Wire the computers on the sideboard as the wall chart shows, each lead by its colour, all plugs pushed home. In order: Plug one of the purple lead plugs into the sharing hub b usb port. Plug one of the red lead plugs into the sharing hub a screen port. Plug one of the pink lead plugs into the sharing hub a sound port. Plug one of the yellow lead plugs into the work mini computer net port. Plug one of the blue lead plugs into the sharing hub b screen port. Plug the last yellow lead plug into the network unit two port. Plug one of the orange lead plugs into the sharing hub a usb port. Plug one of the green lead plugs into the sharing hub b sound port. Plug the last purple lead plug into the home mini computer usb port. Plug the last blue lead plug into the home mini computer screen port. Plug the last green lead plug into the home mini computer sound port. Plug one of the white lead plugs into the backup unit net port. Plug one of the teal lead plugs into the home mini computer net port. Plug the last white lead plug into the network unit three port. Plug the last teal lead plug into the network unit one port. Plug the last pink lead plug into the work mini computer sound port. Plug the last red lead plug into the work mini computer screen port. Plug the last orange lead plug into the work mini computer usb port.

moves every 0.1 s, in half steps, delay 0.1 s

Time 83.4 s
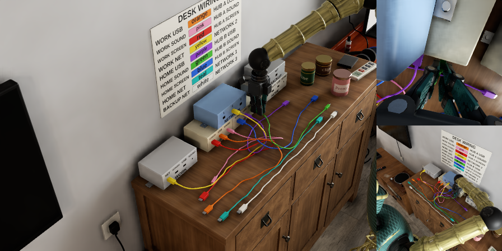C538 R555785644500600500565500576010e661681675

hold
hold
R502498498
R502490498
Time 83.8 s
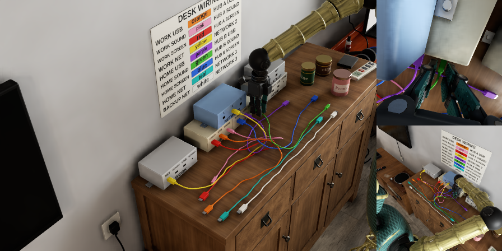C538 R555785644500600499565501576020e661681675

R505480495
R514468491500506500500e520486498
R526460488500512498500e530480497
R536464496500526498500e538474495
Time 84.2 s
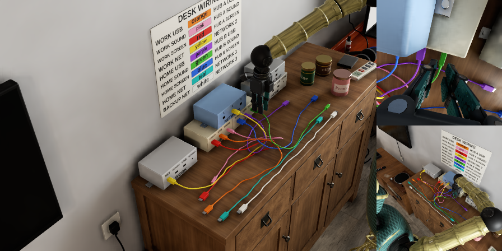C538 R557780643500600499567501574020e664679674

R541476507500544500500e542474497
R542490521500560500500e542476497
R539498534500568500500e540478495
R538502541500572498500e538480495
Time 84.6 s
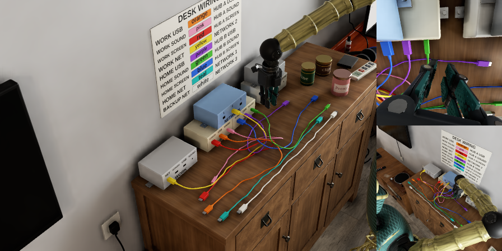C538 R566776646500600499589500545020e673673673

R536502541500574500530e536480494
R536502541500574500500e535478492
R538502541500572500500e533478491
R538502541500572500500e533478491
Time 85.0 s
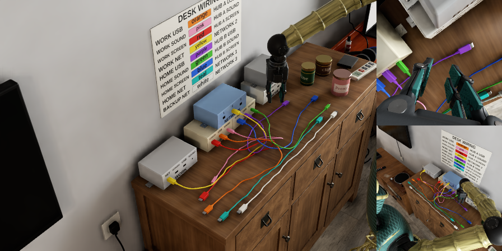C538 R574777655500600499600500491048e681669672

R538502539500572498500e528480489
R533502536500568498500e524482488
R528500533502560500500e522482489
R522500524502544500500
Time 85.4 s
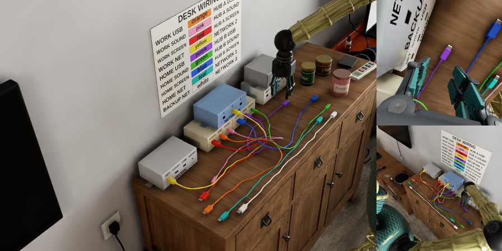C538 R582777663500600499581499442050e688665670

R514500515500528500500
R506500507
R502500502502504498500
hold
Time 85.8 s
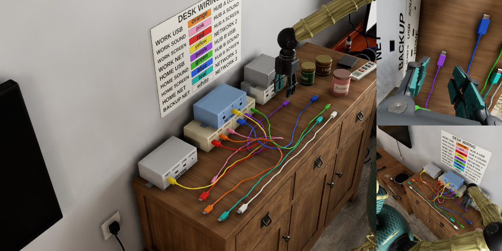C538 R584777666499600499569499428050e690663669

hold
R497512497500500500478
R497530495
R494546491e480516511
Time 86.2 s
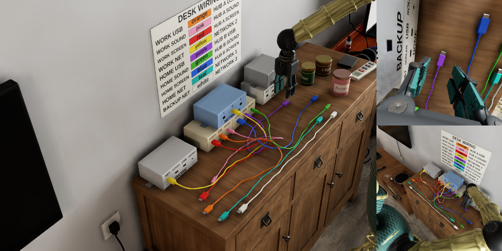C538 R584779666500600499569499427038e689662668

R492554492e474522514
R496550493
R497538497
R500524498
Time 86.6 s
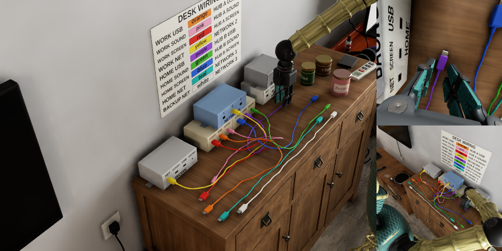C538 R583790664501600499569499427028e683666670

R500514498
R500508498
hold
hold
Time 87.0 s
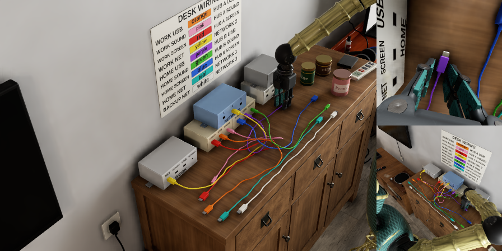C538 R583793664500600499569499427028e681667671

R500498500500500502472
hold
hold
hold
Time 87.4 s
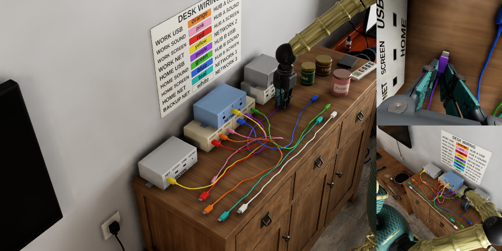C538 R583793664499600499569500427015e682667671

hold
hold
R500490498
R500478500e512496499
R502464502500492500500e523496501
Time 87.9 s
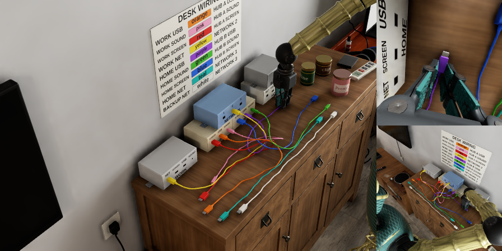C538 R583792664499600499569500427015e682666670

R505456505500482498500e529498502
R510460510500466498500e537506508
R515472513500450500500e541518517
R518486516500438500500e542526523
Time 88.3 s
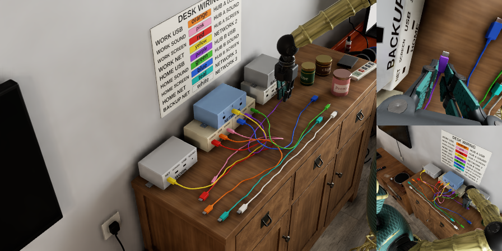C538 R584783666500600499582500442015e688667671

R521494520500430500500e538532524
R521496520500428498500e538534522
R520494518500428500500e537534520
R520494518500428500500e537532518
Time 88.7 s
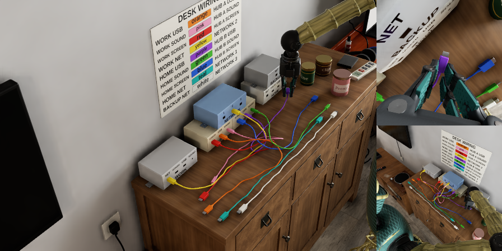C538 R589782670500600499600500491015e697673676

R521494520500428500500e535530517
R521496520500430498500e533530517
R521496520500430498500e532530515
R515498521500434500500e525528513
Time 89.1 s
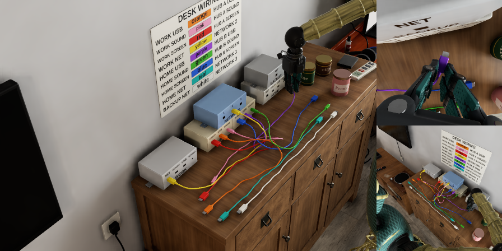C538 R594780674500600498590501544015e705680680

R509504521500442500500e517524511
R499514521500458500500
R488522521502474500500
R486520518502488500500
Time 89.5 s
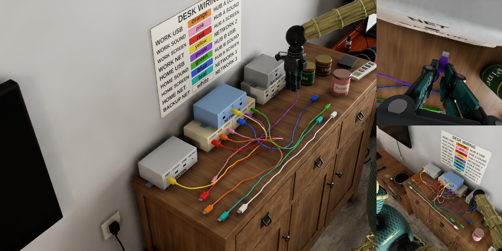C538 R595782679500600498567501574015e709686683

R486514511
R493506506
R498502500
hold
